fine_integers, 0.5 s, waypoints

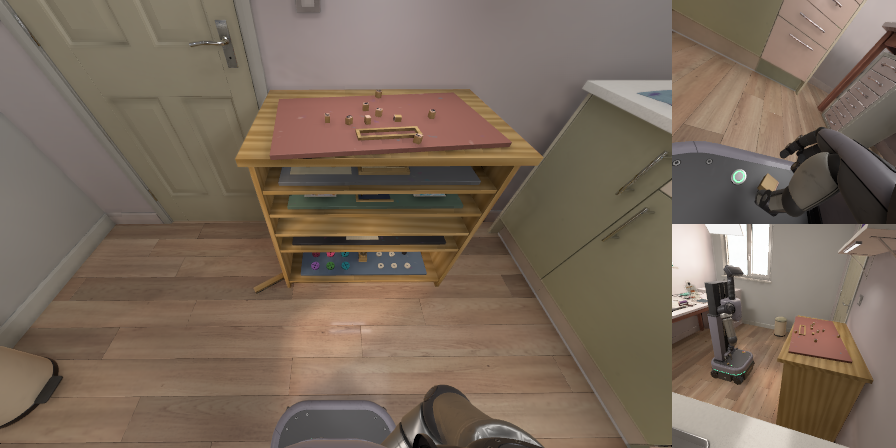R 35 -138 307, 25 -13 -96, -46 -89 0, 31, tips 13 9 104, 13 69 106, 5 37 63, -8 34 56. Base. Head 0 48. Camera 128 -1 1216, 67 0 -74, 0 -100 0
3498,-13790,30684,29554,-7271,4218,3121,1258,931,10429,1307,6941,10562,515,3683,6262,-823,3424,5574,0,0,0,-4,8366

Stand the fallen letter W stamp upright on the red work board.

1144,-13286,29676,29568,-7288,4187,3143,1273,917,10428,1310,6962,10563,516,3686,6290,-822,3424,5585,-5,0,0,-4,8370
